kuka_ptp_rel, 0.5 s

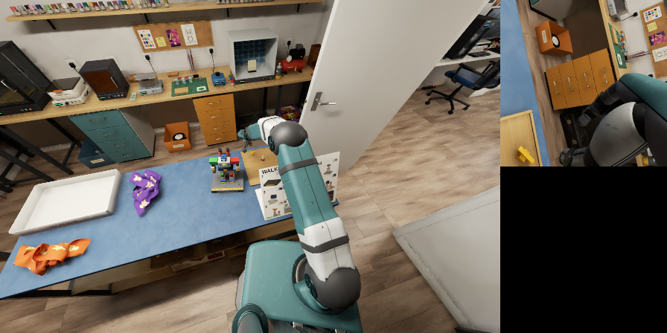R joints -24 58 76 3 -35, 723 291 964, 32 -23 -92, 63 78 2, 21, tips 15 22 124, 15 72 125, 6 43 74. Torso joints 743. Base. Head 7 53. Camera 13 182 1686, 59 8 -80, 13 -99 0

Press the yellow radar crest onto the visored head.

PTP_REL {A1 1.51, A2 10.65, A3 -7.78, A4 -3.01, A5 -4.23}
GRIP(20.0)
SET_thumb({thumb_x -0.2, thumb_y 1.4, thumb_z -0.2})
